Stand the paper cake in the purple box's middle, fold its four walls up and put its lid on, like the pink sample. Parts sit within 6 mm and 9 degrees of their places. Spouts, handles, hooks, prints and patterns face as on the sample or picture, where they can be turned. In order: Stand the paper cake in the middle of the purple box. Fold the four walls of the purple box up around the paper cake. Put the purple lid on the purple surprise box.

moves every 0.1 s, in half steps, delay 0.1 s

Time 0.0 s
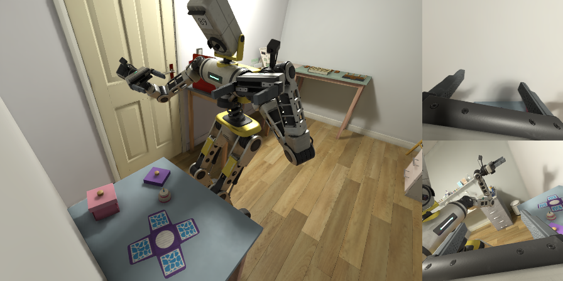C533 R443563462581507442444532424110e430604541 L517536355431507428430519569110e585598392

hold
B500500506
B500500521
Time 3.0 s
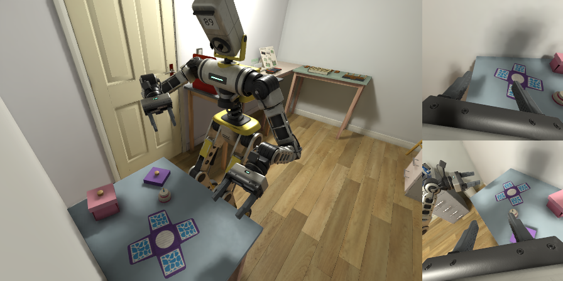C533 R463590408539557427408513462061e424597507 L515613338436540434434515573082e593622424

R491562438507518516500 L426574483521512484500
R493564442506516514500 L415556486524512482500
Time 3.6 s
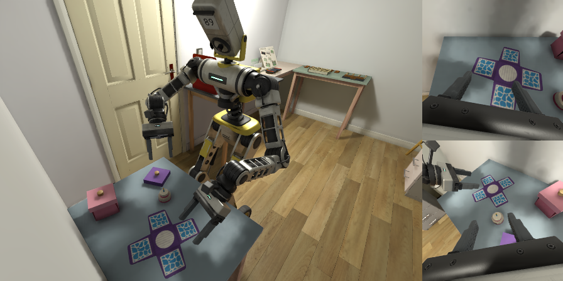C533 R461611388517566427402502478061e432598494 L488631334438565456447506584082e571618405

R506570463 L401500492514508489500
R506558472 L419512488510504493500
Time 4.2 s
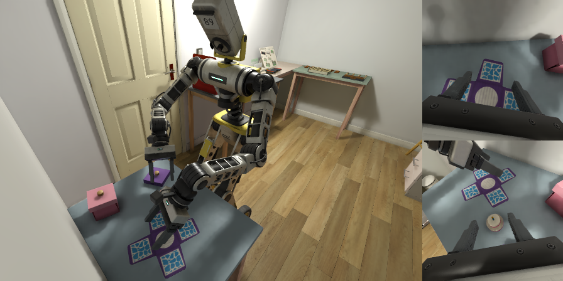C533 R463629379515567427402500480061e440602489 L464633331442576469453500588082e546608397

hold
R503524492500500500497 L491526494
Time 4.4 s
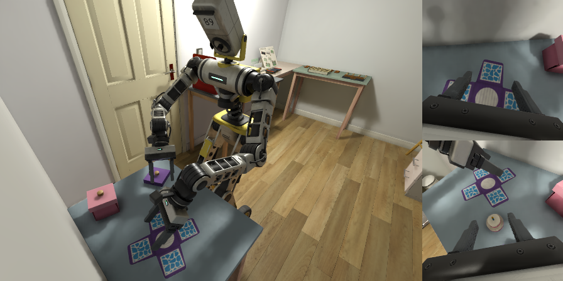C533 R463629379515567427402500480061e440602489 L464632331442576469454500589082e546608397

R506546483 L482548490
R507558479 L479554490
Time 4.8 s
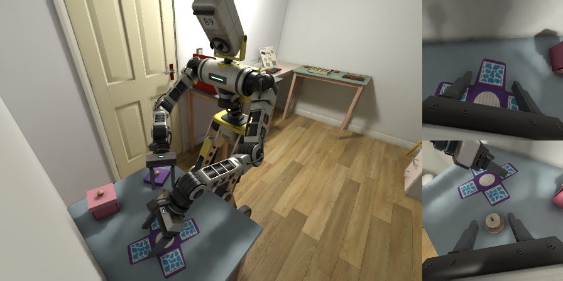C533 R464637376515567427402500480061e443604487 L461640329442576469453500588082e543608397

R504530487 L496524499
R501514493500502500497 L499512499
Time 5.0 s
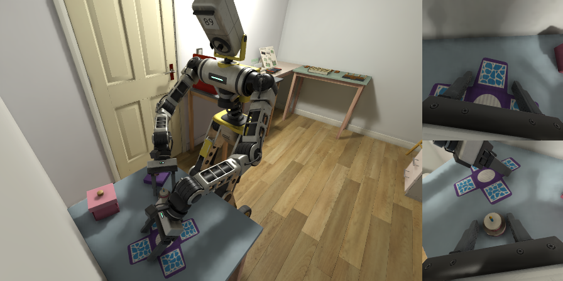C533 R465642374515567427402500480058e446605485 L460644329442576469453500588082e542608398

L500508500
R499502499500500500497
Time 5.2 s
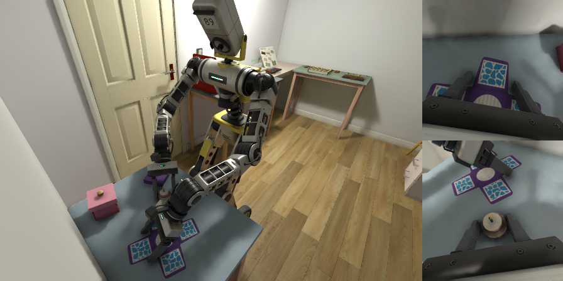C533 R465644373515567427402500480055e447605485 L460645329442575469453500588082e542608398

hold
R497502500500500500497
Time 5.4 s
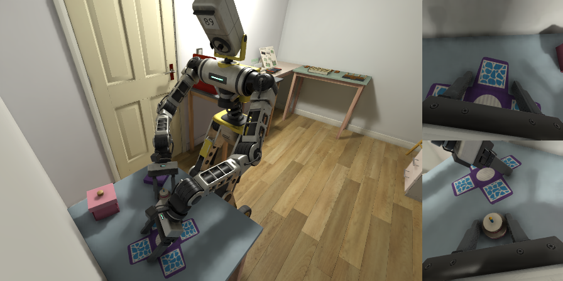C533 R465644373515567427402500480052e447605485 L460645329442575469453500588082e542608398

hold
R499502499500500500497
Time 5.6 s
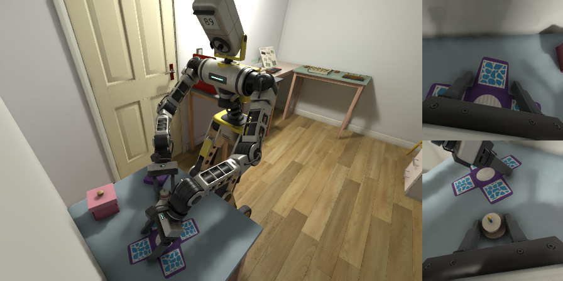C533 R465644373515567427402500480049e447605485 L460645329442575469453500588082e542608398

hold
R500500500500500500497
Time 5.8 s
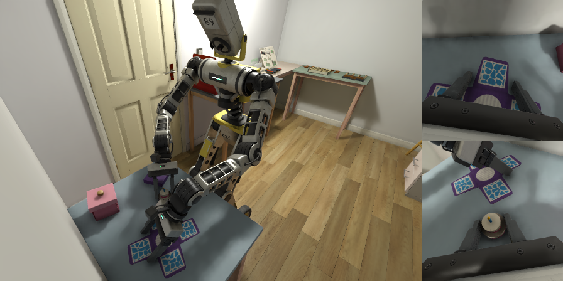C533 R465644373515567427402500480047e447605485 L460645329442575469453500588082e542608398

hold
hold
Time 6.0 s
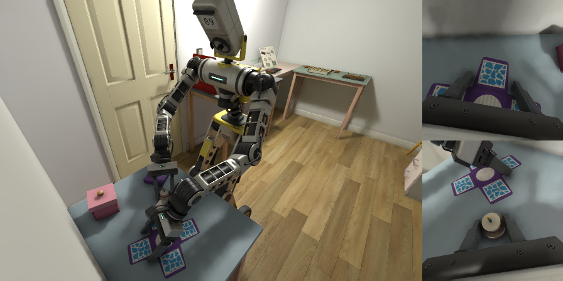C533 R465644373515567427402500480046e447605485 L460645329442575469453500588082e542608398

hold
hold
R499496499 L520506508501498499500
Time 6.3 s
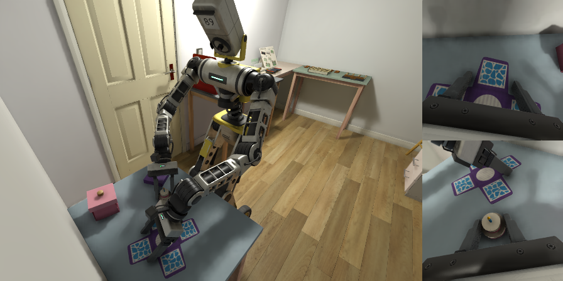C533 R465644373515567427402500480045e447605485 L460645329442575469453500588082e542608398

R499490499 L541504518501494499500
R501484499 L565502528503486497500e561542524
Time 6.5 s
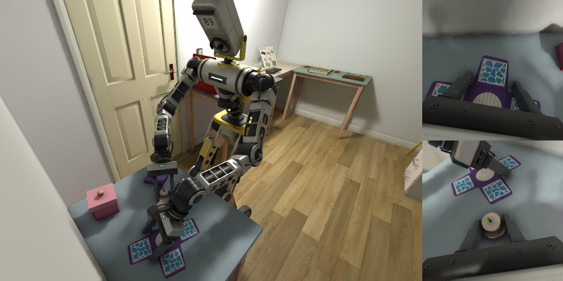C533 R464644373515567427402500480045e447605485 L462645330442575468452500588082e543609398

R503480500 L578504532504482496500e567544530
R500476500 L582504534503480494500
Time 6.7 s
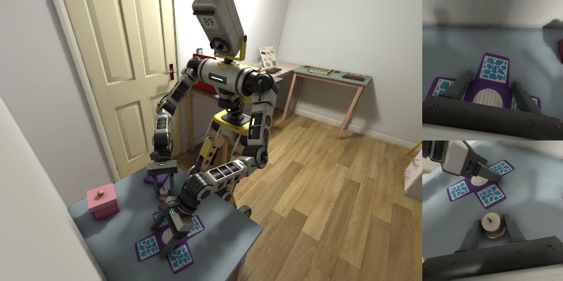C533 R465642373515567427402500480045e447605485 L469645333444576466447500585082e550613400

R499474501 L584504535503482494500
R503470503 L582504537503484497500
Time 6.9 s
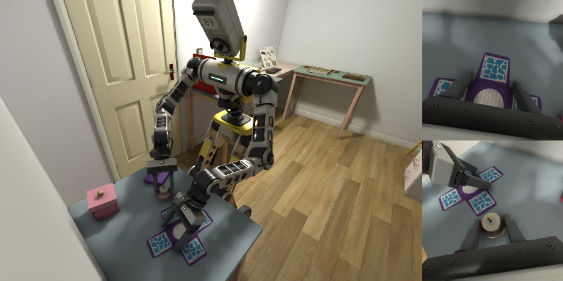C533 R465639373515567427402500480045e446604485 L478645337448576462441500581082e557617404

R504470507501498501500 L582504537503484497500
R504470513500496500500 L579504537504486496500
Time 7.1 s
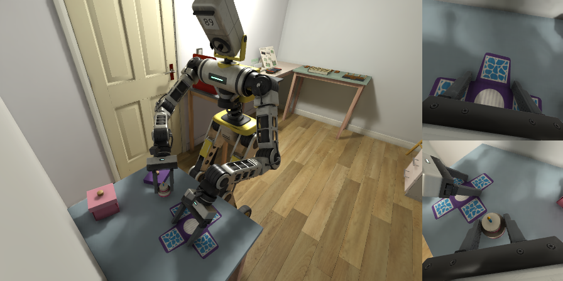C533 R465636374515567427402500480045e445603485 L486645340450577459437500578082e565620407

R506474517500496500500 L581504538504486496500e562512537
R507480518500496500500 L581504538504486496500e562510539
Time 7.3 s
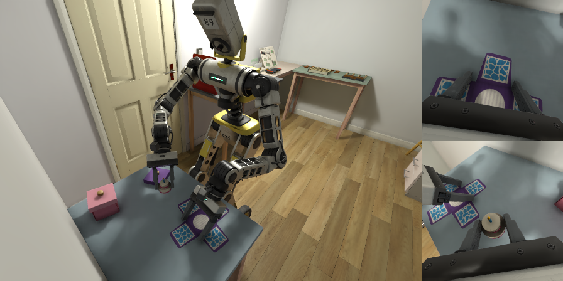C533 R465633375516567427402500479045e443603485 L494645344453577458433500575082e573621410

R507484518500496500500 L581504538504488496500e562506539
R506490517501496499500 L581504538504488496500
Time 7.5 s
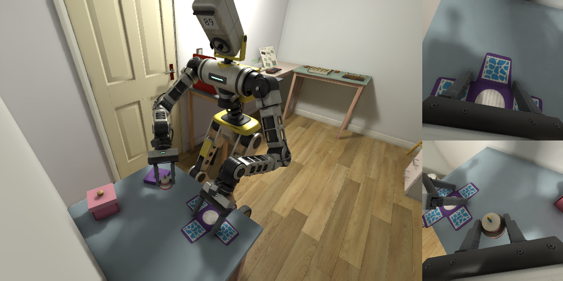C533 R466630377517567428403500477045e442602487 L503645348455578456430500571082e579623415

R506494514501496499500 L578502538504488496500
R504496513500496500500 L567502538503492497500
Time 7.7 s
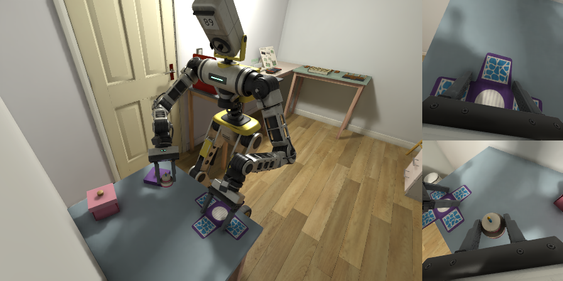C533 R467629379518567428403500476045e441603488 L511645352458579455427500568082e586623419

R503498508 L551500534501496499509
R501498504 L521482513499498501500
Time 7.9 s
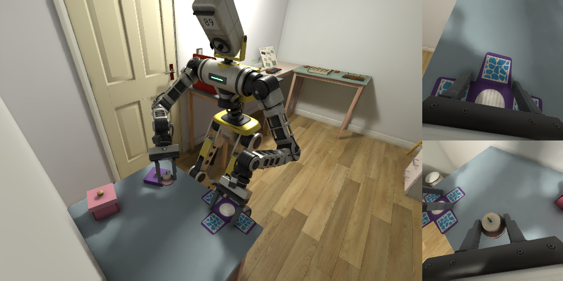C533 R467629380519567428403500474045e440603489 L517645356459579454426500567086e592622424

L496460490496498504500
R500500500 L480450477487498510500
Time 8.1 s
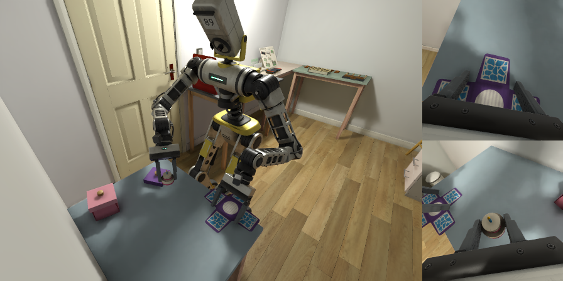C533 R467629381519567428403500474045e440603489 L519642357458578453425500566091e595622426

L479454476483500514500
L487472484489500511500
